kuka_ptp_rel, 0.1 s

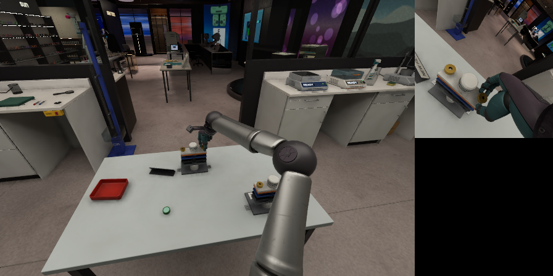R joints 37 52 61 67 -55 49 19, 724 -37 153, -1 0 -100, 100 6 -1, 26, tips 17 27 124, 25 68 126, 5 68 125, -10 40 61, -21 40 55. Torso joints 586. Base. Camera 29 129 673, 81 -22 -54, -26 -97 0

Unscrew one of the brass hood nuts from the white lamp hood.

PTP_REL {A1 -4.74, A2 -0.67, A3 -4.50, A4 -1.52, A5 -2.38, A6 4.78, A7 12.40}
GRIP(27.5)
SET_ring({ring_x 0.1, ring_y 0.0, ring_z 1.5})
SET_little({little_x -0.6, little_y 0.0, little_z 1.6})
